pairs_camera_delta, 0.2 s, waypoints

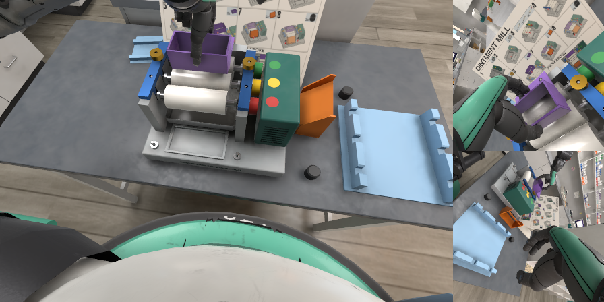R 523 -67 213, 12 -3 99, -95 -29 11, 38, tips 15 21 124, 24 73 125, 6 73 125, -10 40 66, -21 39 60. L -52 -211 400, -14 38 91, -16 90 -40, 55, tips 16 -11 125, 23 -81 126, 6 -81 125, -10 -43 56, -22 -42 51. Base. Head 9 60. Camera 1298, -2 -41 -91

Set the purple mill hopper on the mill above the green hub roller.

R: position x=+0 y=+0 z=+0 thumb thumb_x=+0 thumb_y=+0 thumb_z=+0 index index_x=+0 index_y=+0 index_z=+0 middle middle_x=+0 middle_y=+0 middle_z=+0 ring ring_x=+0 ring_y=+0 ring_z=+0 little little_x=+0 little_y=+0 little_z=+0 | L: position x=+0 y=+1 z=+2 grip=-15 thumb thumb_x=+2 thumb_y=-23 thumb_z=-3 index index_x=-1 index_y=+11 index_z=-1 middle middle_x=+0 middle_y=+11 middle_z=-2 ring ring_x=+0 ring_y=+1 ring_z=+0 little little_x=+0 little_y=+0 little_z=+0 | base forward=+0 left=+0 turn_left=+0.0
